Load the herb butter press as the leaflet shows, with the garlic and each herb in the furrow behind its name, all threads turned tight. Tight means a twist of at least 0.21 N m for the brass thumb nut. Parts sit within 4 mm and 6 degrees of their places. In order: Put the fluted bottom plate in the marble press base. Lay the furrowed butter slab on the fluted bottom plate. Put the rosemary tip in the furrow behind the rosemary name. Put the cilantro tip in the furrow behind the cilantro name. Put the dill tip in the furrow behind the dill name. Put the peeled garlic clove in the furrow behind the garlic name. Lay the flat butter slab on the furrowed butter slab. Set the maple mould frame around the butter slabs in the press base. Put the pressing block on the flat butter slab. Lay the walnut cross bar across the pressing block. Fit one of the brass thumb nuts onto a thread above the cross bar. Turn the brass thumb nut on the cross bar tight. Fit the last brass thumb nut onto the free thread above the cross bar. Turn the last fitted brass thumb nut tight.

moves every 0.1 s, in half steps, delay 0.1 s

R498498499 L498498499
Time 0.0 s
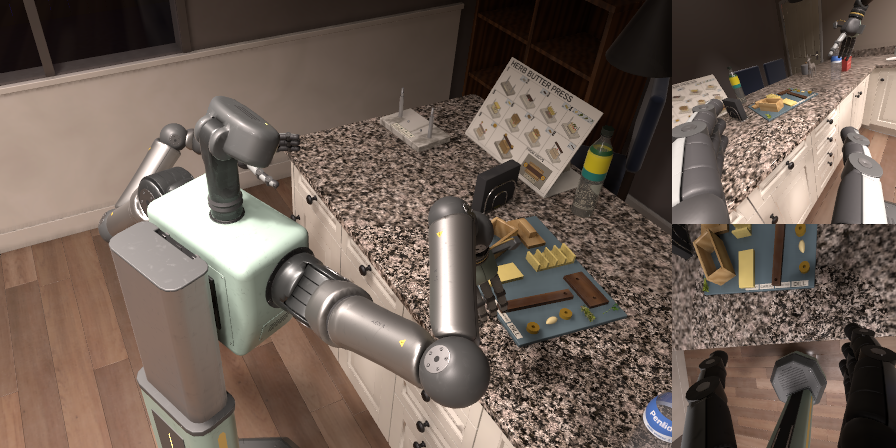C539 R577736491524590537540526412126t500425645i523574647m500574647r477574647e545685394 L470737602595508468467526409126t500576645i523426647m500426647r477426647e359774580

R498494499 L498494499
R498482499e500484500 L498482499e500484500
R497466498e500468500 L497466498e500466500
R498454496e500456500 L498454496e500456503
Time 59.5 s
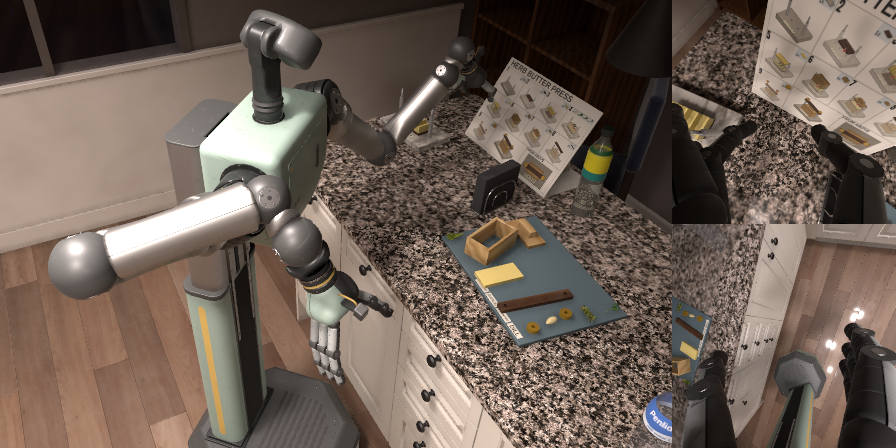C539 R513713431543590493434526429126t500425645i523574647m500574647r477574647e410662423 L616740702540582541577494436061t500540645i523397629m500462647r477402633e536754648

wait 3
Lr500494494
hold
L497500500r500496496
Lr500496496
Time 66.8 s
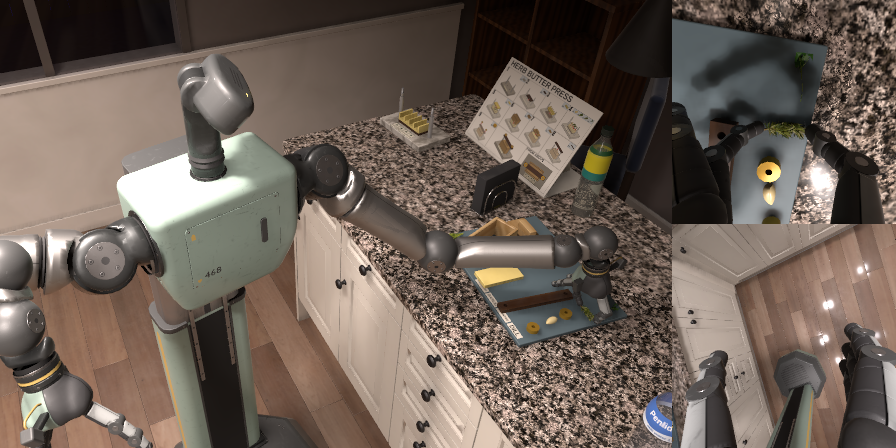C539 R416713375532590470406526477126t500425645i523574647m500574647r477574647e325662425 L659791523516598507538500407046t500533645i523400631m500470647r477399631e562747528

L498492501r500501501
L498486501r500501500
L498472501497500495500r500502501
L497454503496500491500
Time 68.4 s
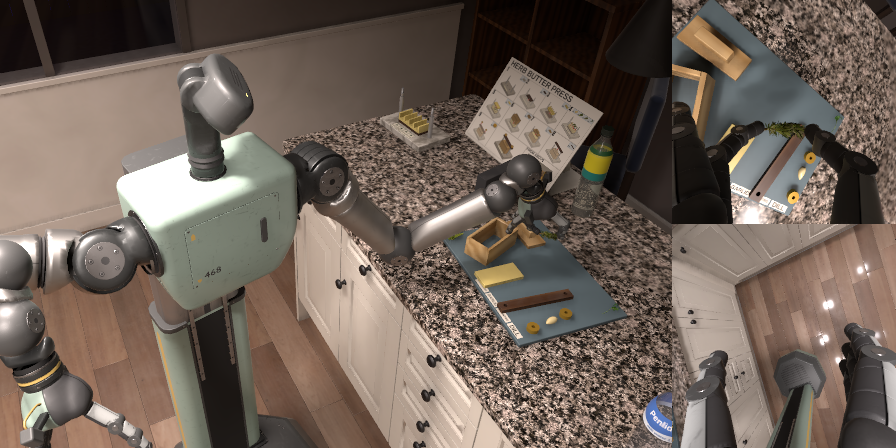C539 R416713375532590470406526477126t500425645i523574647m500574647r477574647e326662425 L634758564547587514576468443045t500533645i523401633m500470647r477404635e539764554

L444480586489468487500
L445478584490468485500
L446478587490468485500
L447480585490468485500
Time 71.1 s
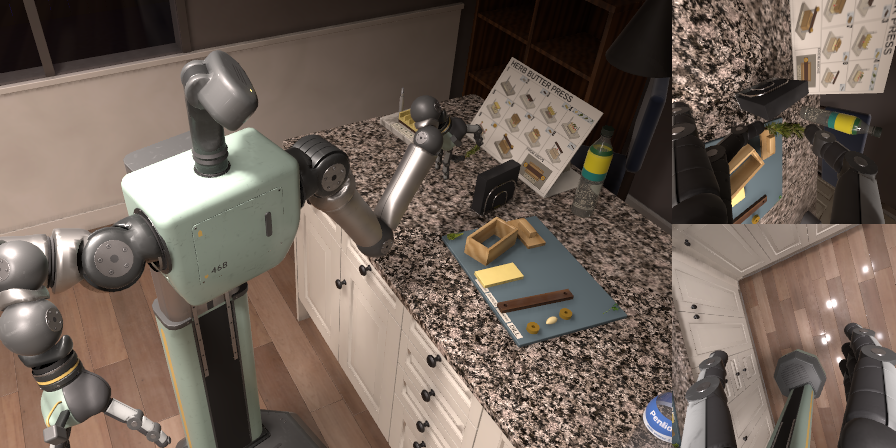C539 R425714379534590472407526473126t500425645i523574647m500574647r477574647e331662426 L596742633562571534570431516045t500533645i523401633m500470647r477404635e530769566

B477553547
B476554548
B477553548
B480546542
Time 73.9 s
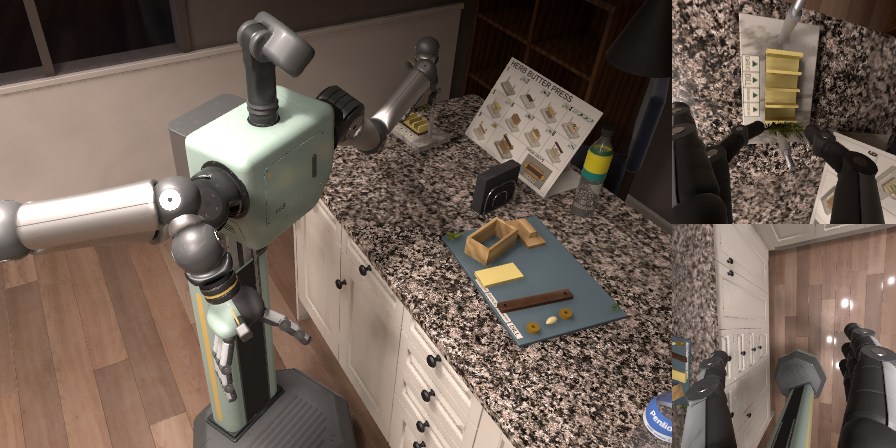C539 R474713420539590480416526451126t500425645i523574647m500574647r477574647e374662442 L577768735500598522586489550045t500533645i523401633m500470647r477404635e531745656

L495546527487498520500
L496534514494498510500
L497520505498500503500
hold
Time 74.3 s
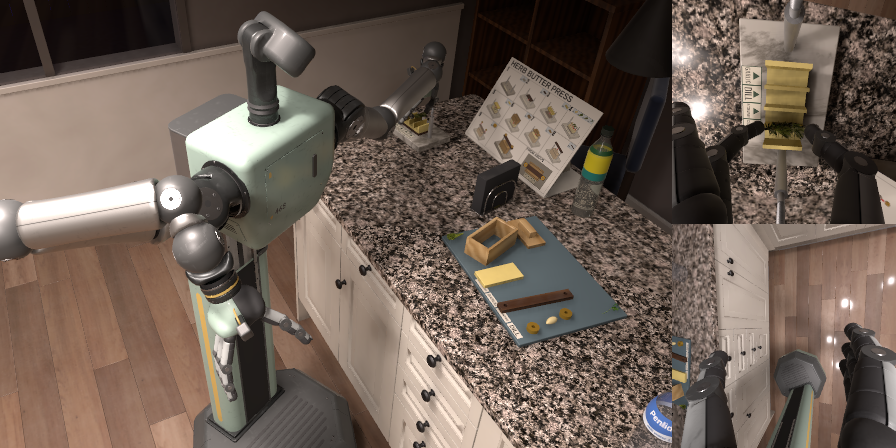C539 R474713420539590480416526451126t500425645i523574647m500574647r477574647e374662442 L576776739490598514586502552045t500533645i523401633m500470647r477404635e535739659

hold
hold
hold
hold
L497502501500494500500
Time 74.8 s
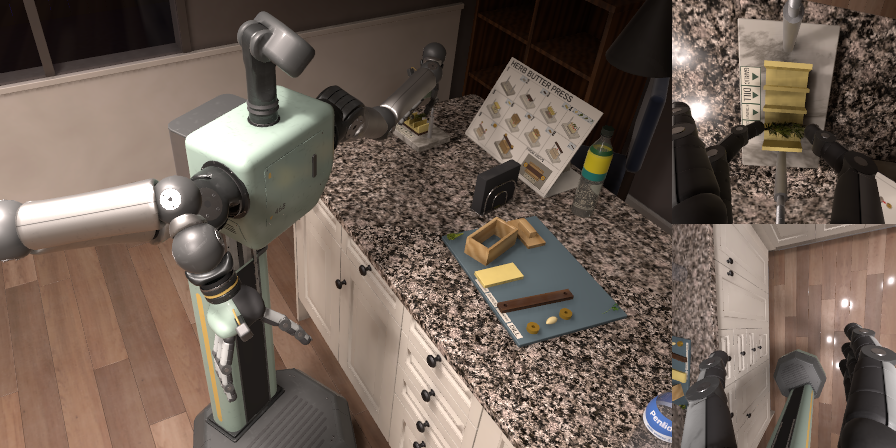C539 R474713420539590480416526451126t500425645i523574647m500574647r477574647e374662442 L576776740490598515586501551045t500533645i523401633m500470647r477404635e535739659

L496506502500490500500
L496510502500492500500
L497514501502496501500
L497516501502498501500
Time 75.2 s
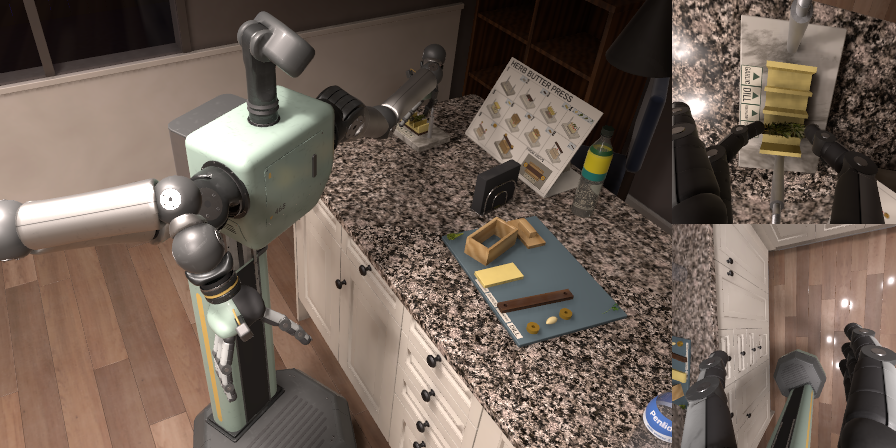C539 R474713420539590480416526451126t500425645i523574647m500574647r477574647e374662442 L576778740489598514583501556045t500533645i523401633m500470647r477404635e536738659

L497516501
L498516499
L498514499
L498508499
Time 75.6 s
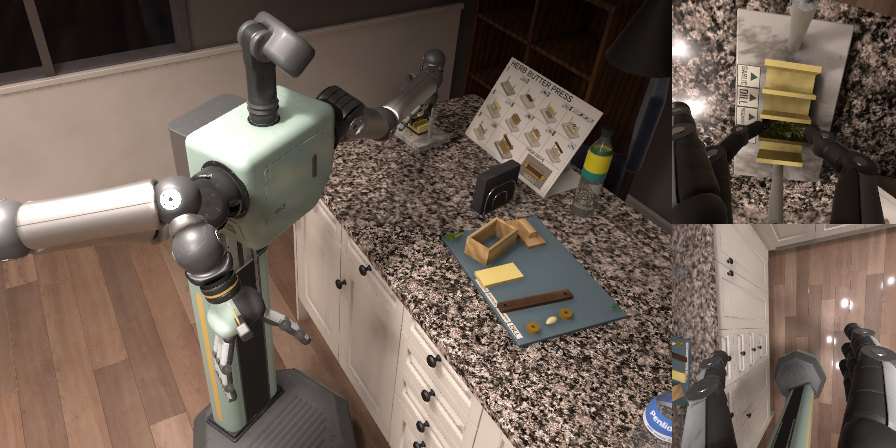C539 R474713420539590480416526451126t500425645i523574647m500574647r477574647e374662442 L575782740488598515583502556045t500533645i523401633m500470647r477404635e536740658

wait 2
Lt500499500m500502500
Lt500499500m500500501
Lt500501500m500499500
hold
Lt500502500m500499499
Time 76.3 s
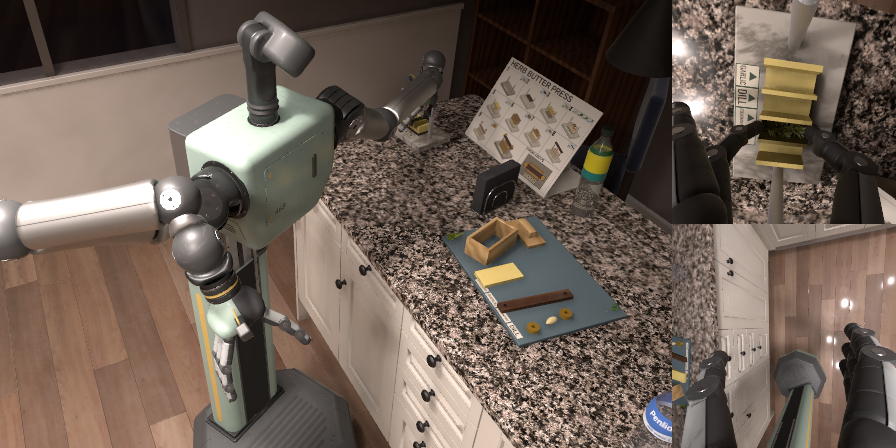C539 R474713420539590480416526451126t500425645i523574647m500574647r477574647e374662442 L576783740488598515583502556046t500533645i523401633m500469647r477404635e536740658

Lt500502500m500499500
Lt500505500m500495500
Lt500506500i500498498m500493500r500496497
Li500497497r500495496
Lr500495496
Lm500499500r500496497
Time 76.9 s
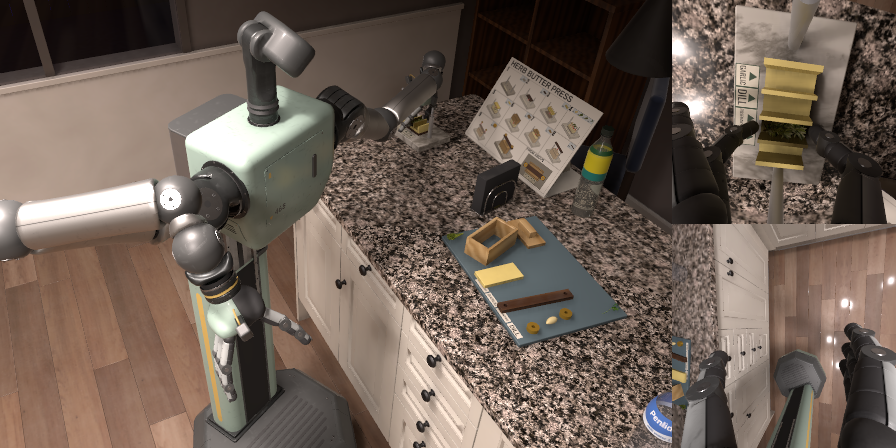C539 R474713420539590480416526451126t500425645i523574647m500574647r477574647e374662442 L576783740488598515583502556058t500538645i523400631m500463647r477402632e536740658

hold
Li500499499
hold
L498488499502500497500
L497470498505500492500
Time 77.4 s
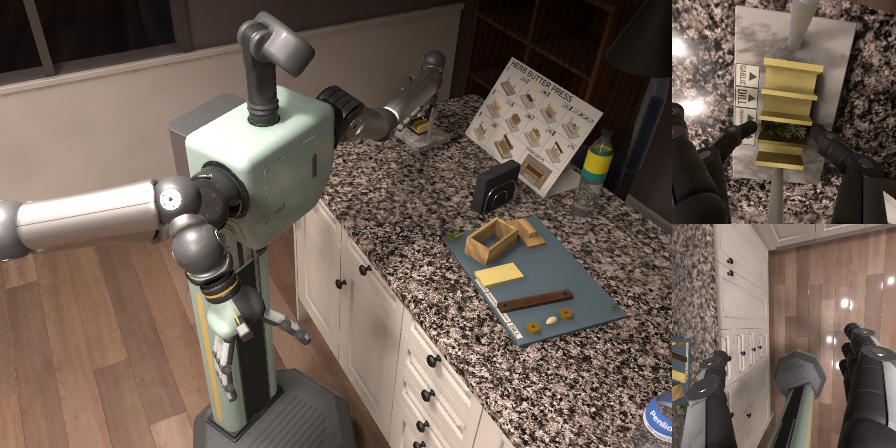C539 R474713420539590480416526451126t500425645i523574647m500574647r477574647e374662442 L576783740488598515583501556060t500540645i523398629m500462647r477398629e536740658

L497446498512502484500
L495422497518502478500
L493406496523504474500
L494402494525506476500
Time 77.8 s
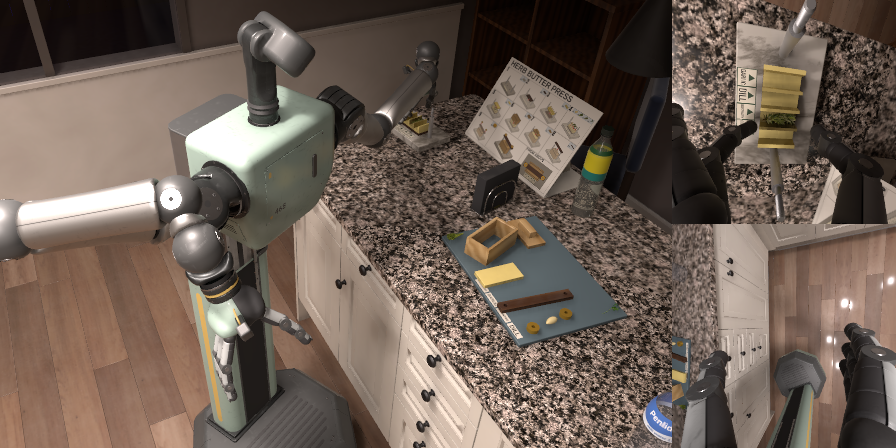C539 R474713420539590480416526451126t500425645i523574647m500574647r477574647e374662442 L576769740502597525582484554060t500540645i523398629m500462647r477398629e532744657

L499412490524510477500
L503428483523518482500
L507444478525524487500
L512462474524526492500
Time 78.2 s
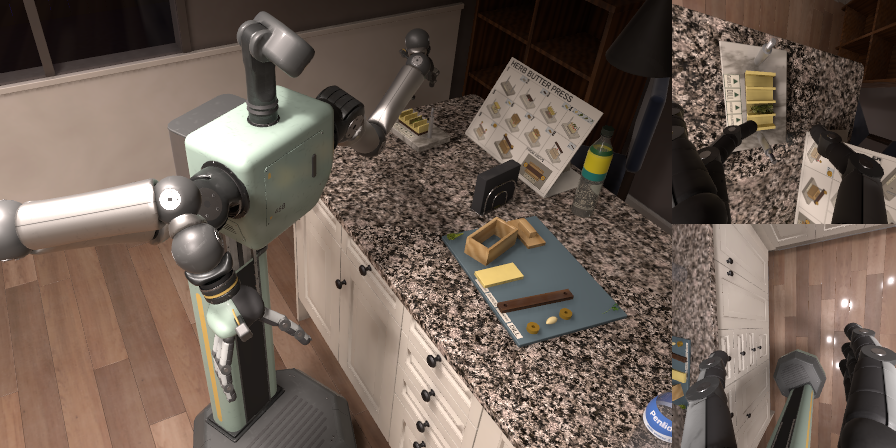C539 R474713420539590480416526452126t500425645i523574647m500574647r477574647e374662442 L576752738520589541583462540060t500540645i523398629m500462647r477398629e528750653

L514472471524528496500e510536459
L515480469523528501500e509536456
L515488469524528503500
L515492469524528503500
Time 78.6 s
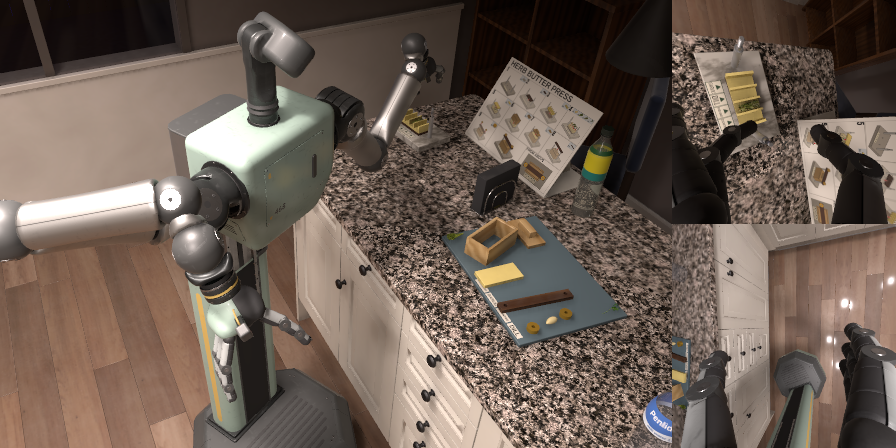C539 R474713420539590480416526452126t500425645i523574647m500574647r477574647e374662442 L580746731532580551588456514060t500540645i523398629m500462647r477398629e530758645

L513492468525526506500
L513492468525526506500
L512494474521522504500
L508496484515514502500
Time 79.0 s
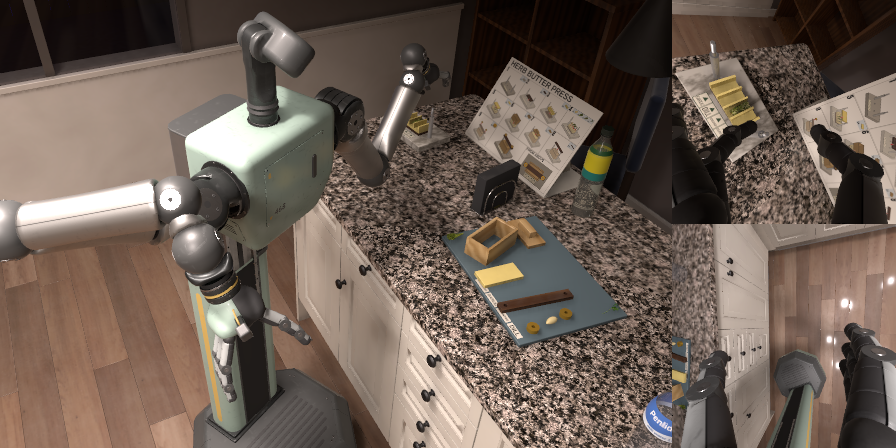C539 R474713420539590480416526452126t500425645i523574647m500574647r477574647e374662442 L584744724540570558590460486060t500540645i523398629m500462647r477398629e531765633

L505498489508510503500
hold
L497500501500500500500
hold
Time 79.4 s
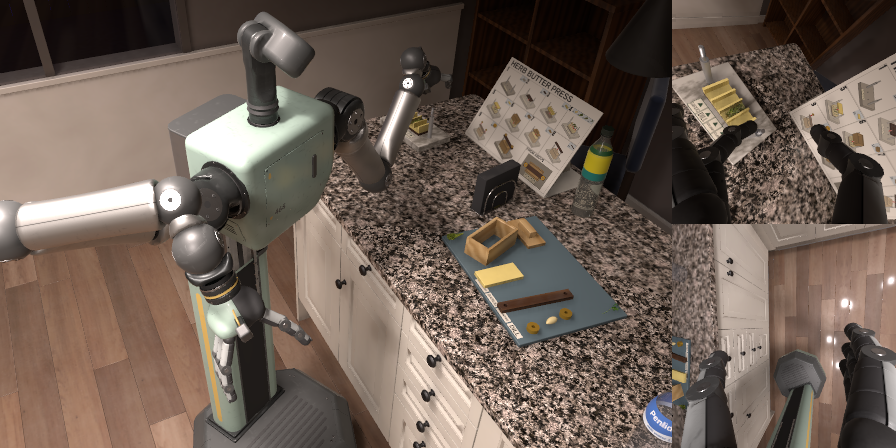C539 R474713420539590480416526452126t500425645i523574647m500574647r477574647e374662442 L585744723542569559590461481060t500540645i523398629m500462647r477398629e532766631

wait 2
L500498500
R497492501e500492500 L500490500e500492500
R497478501e500478500 L497476501e501478498
R497462501e500462500 L497462501e500464500
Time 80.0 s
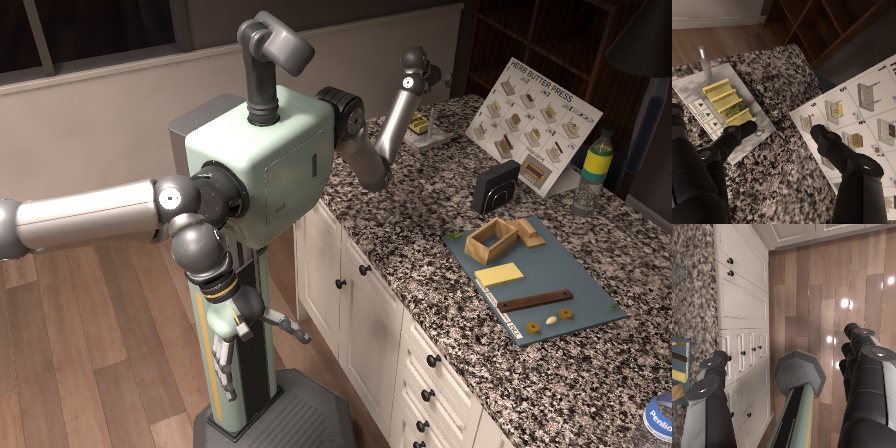C539 R474711420539590480416526452126t500425645i523574647m500574647r477574647e374662442 L585743723542569559590461481060t500540645i523398629m500462647r477398629e532765631

R497452501e502454501 L497452501e499458502
R498446499e501452503 L497448501e498454506
R500452500e502454501 L497452501e500456504
R499458502e500458500 L500456500e500460500
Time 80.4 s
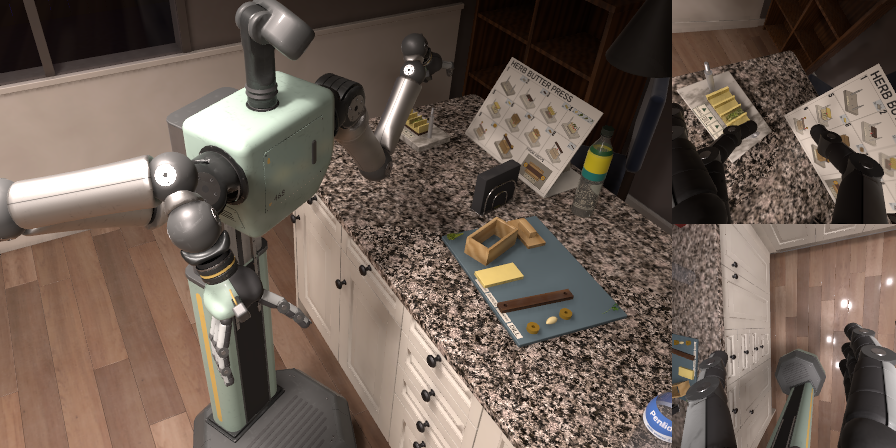C539 R474700420539590480416526452126t500425645i523574647m500574647r477574647e374650443 L584731723542569559590461481060t500540645i523398629m500462647r477398629e532754632

R497460501e500460500 L500458500e501460498
R498460499e500460500 L497458501e500460500
R498460499e501462498 L497460501e498462499
R497460501e501462498 L498460499e499462497
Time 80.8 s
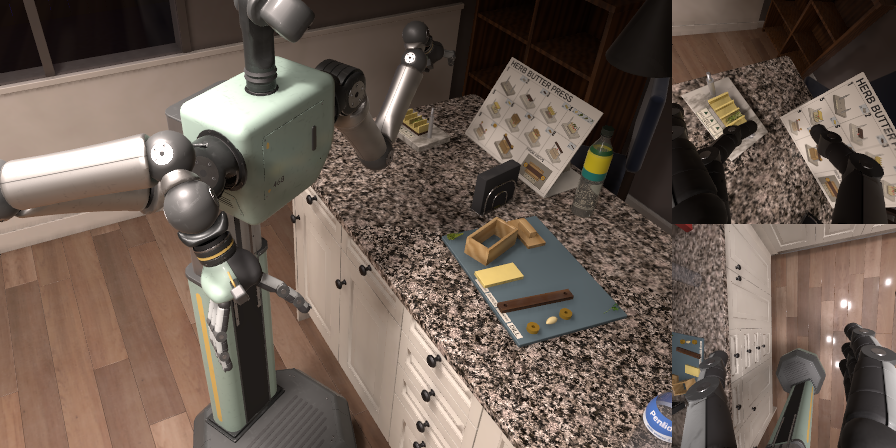C539 R474691420539590480416526452126t500425645i523574647m500574647r477574647e374641443 L584722723542569559590461481060t500540645i523398629m500462647r477398629e532745632

R497464501e498462499 L498464499e499462497
R497472501e499466497 L497472501e498464492
R497484501 L499484502e500478493
hold
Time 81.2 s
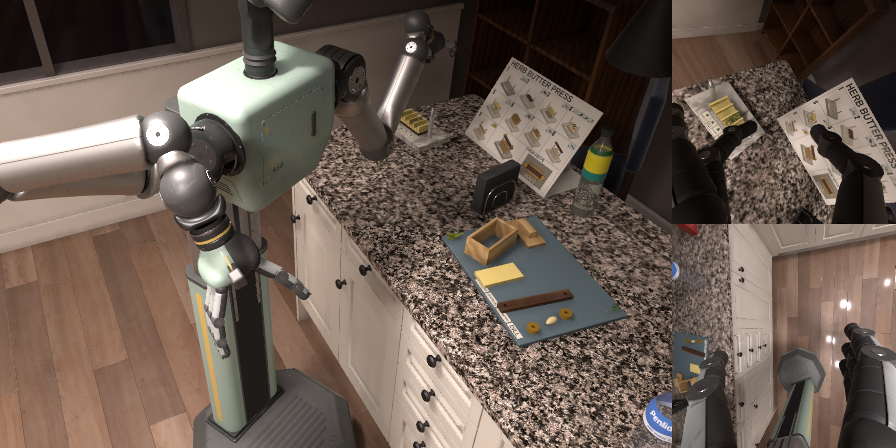C539 R474685420539590480416526452126t500425645i523574647m500574647r477574647e373635442 L585716723542569559590461481060t500540645i523398629m500462647r477398629e532739632

hold
R500498500
hold
hold
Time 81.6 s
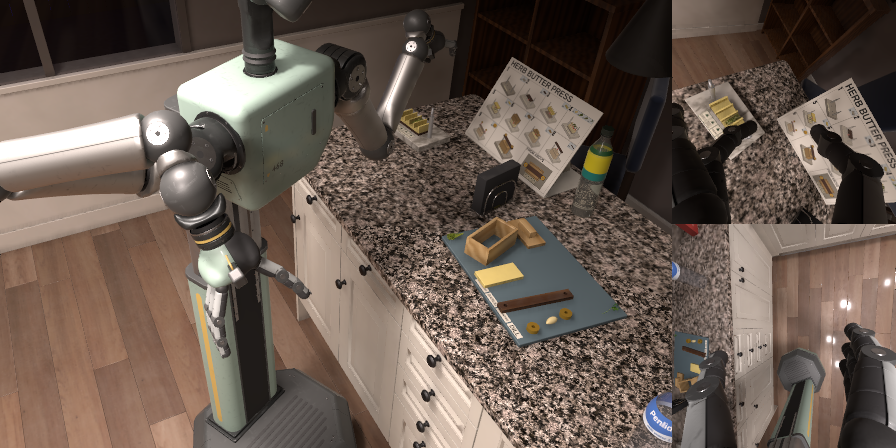C539 R474685420539590480416526452126t500425645i523574647m500574647r477574647e374634442 L585716723542569559590461481060t500540645i523398629m500462647r477398629e532738631

B503499493
B509497479
B516495461
B521492447
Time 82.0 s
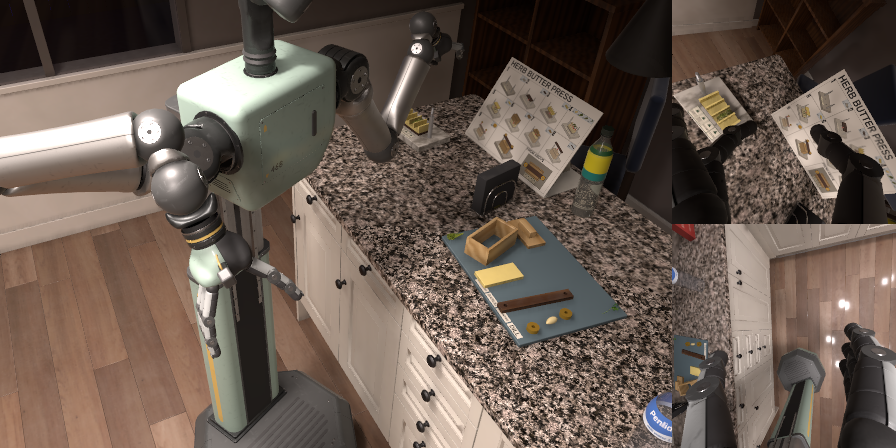C539 R467684417538590478414526457126t500425645i523574647m500574647r477574647e369634444 L596717713546569556589461475060t500540645i523398629m500462647r477398629e539738623

B524491440
B524491440
B521492448
B515494460
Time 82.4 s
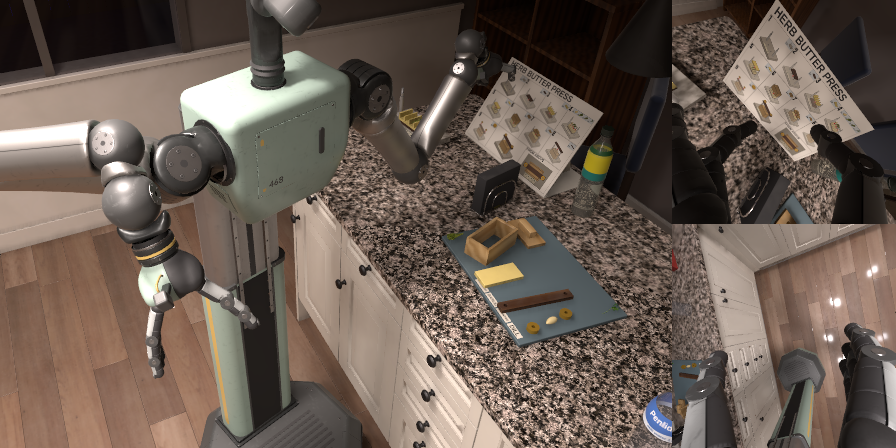C539 R451685406534590472408526471126t500425645i523574647m500574647r477574647e359634450 L626716678554569549584462462060t500540645i523398629m500462647r477398629e552738604

B508497477
hold
hold
L501502504
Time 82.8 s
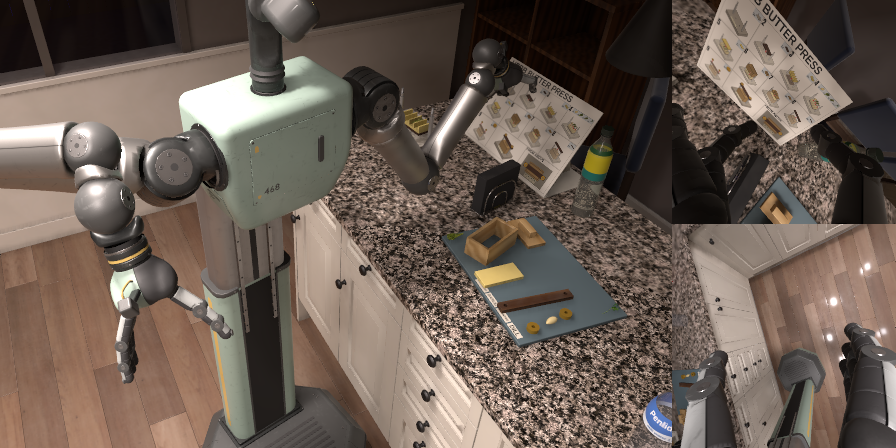C539 R444685405532590470406526476126t500425645i523574647m500574647r477574647e353635454 L633716666557569546582461457060t500540645i523398629m500462647r477398629e558738592

hold
hold
hold
hold
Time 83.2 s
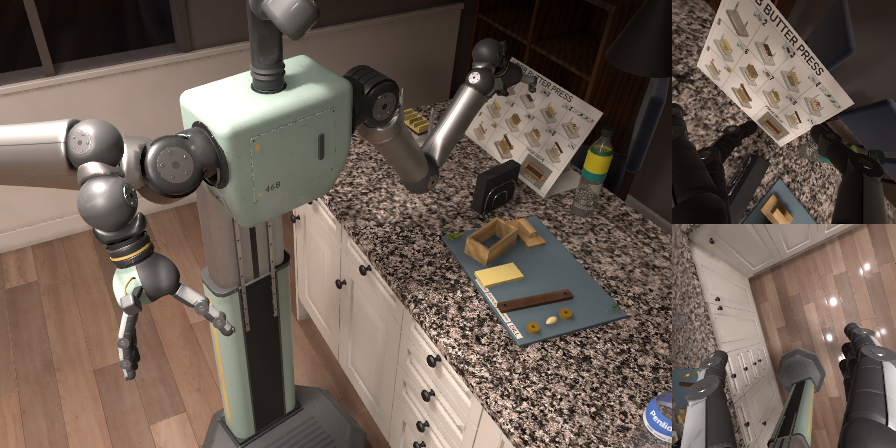C539 R444685405532590470406526476126t500425645i523574647m500574647r477574647e354634454 L634716666557569546582461457060t500540645i523398629m500462647r477398629e558738592

hold
hold
hold
L507502483503506505500
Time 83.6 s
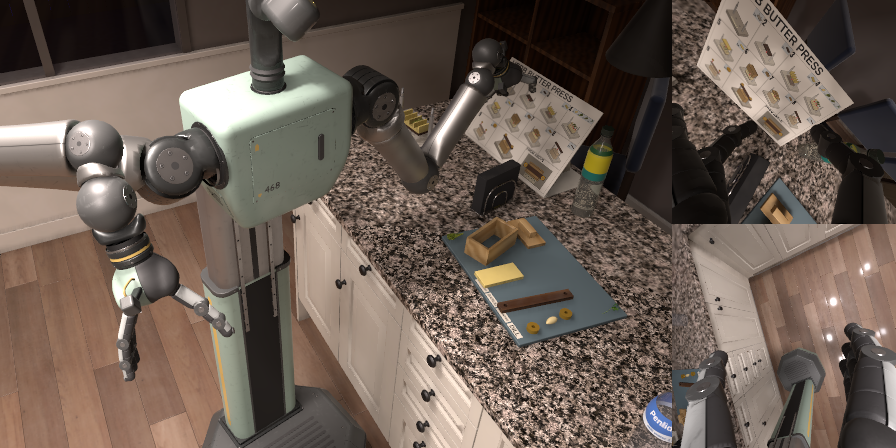C539 R444685405532590470406526476126t500425645i523574647m500574647r477574647e354634454 L634716666557569546582461457060t500540645i523398629m500462647r477398629e558738592

L518506461505514512500
L531512438508524517500
L542516423510534522500
L547518412510538524500
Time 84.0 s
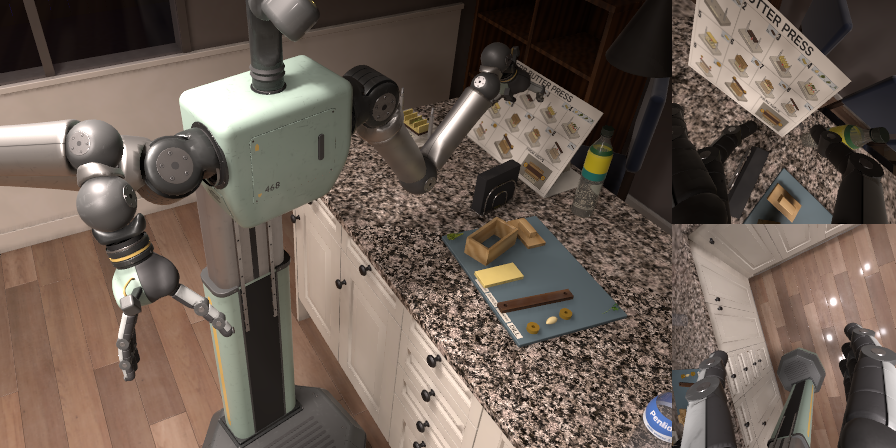C539 R444685405532590470406526476126t500425645i523574647m500574647r477574647e354634454 L639719656555572541578471445060t500540645i523398629m500462647r477398629e557739592

L551518406509540526500
L549520406510542524500
L547520410510542522500
L546522407508544521500
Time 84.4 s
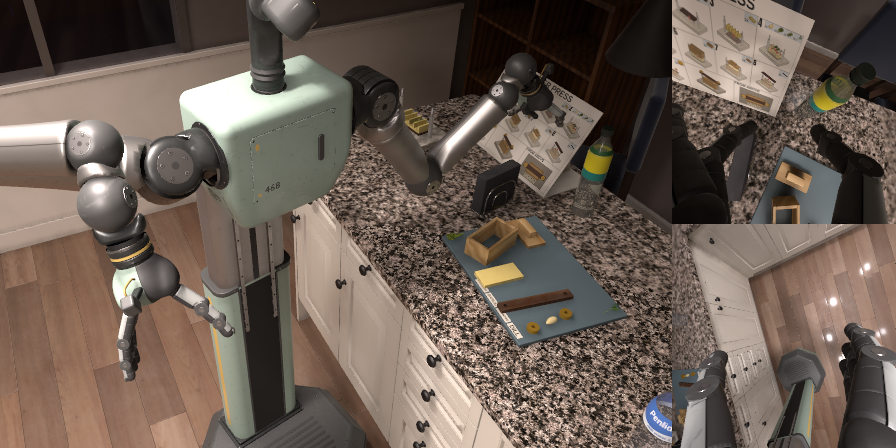C539 R444685405532590470406526476126t500425645i523574647m500574647r477574647e354634454 L650724635552580531561490422060t500540645i523398629m500462647r477398629e560738590

L544522407507544519500
L540526406508544517500
L538530407508544517500
L534534406506544516500
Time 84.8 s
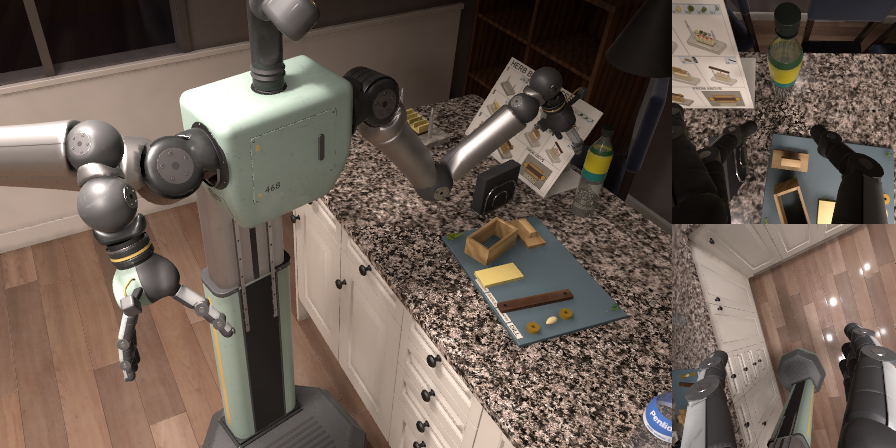C539 R444685405532590470406526476126t500425645i523574647m500574647r477574647e354634454 L659730614548585520533504406060t500540645i523398629m500462647r477398629e565737583

L530536407504544516500
L525538409504544514500
L523540409504546514500
L521544408503544511500
